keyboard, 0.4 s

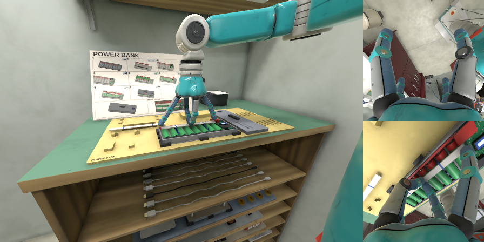R 26 132 351, 1 100 0, 30 0 -95, 0, tips 0 -7 123, 80 0 119, 0 6 123, -87 0 116. L -422 -256 -53, 0 100 0, 75 0 66, 126, tips 0 73 123, 73 0 123, 0 -73 123, -73 0 123. Base. Head -41 21. Camera 174, 0 35 94, 100 0 0

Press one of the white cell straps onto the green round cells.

R> a1 r3 w2 z13 thumb 0 -14 3 index 13 0 -8 middle 0 17 5 ring -8 0 -7
